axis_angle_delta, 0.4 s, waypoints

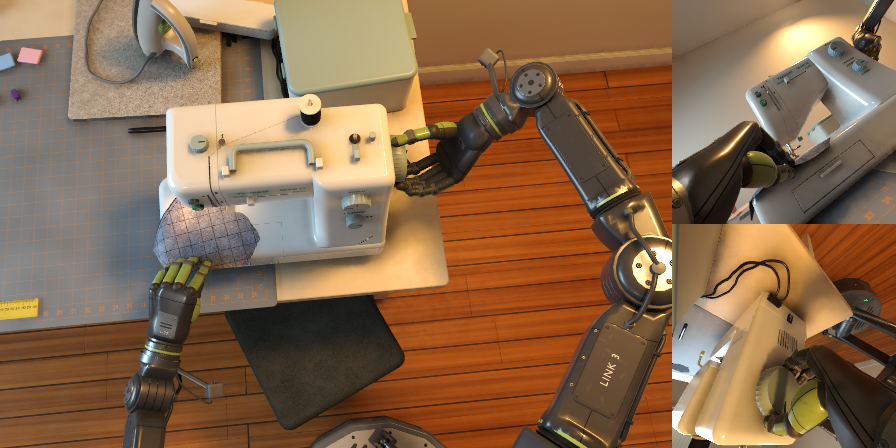R 451 -509 230, 58 81 5, -21 21 -95, 63, tips 16 8 124, 21 87 125, 4 85 125, -12 80 122, -27 82 109. L 612 -193 83, 36 -79 -49, -20 45 -87, 0, tips 15 -40 126, 22 -52 126, 3 -50 127, -13 -48 122, -28 -49 109. Camera 313 -182 1050, 17 -22 -96, -77 -64 1

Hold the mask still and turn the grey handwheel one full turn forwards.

right position: -0.1 0.1 0.2; rotation: -0.71 -0.71 0.00 38.0; gripper: 4.9; thumb: 0.1 2.4 -0.3; index: -0.1 -1.6 -0.1; middle: 0.1 -0.6 -0.1; ring: 0.0 0.0 0.0; little: 0.0 0.0 0.0
left position: 0.1 0.0 -0.3; rotation: 0.30 0.89 -0.35 0.7; gripper: 0.0; thumb: 0.0 -1.5 -0.4; index: -0.1 0.8 -0.3; middle: 0.1 0.5 -0.2; ring: 0.0 0.0 0.0; little: 0.0 0.0 0.0
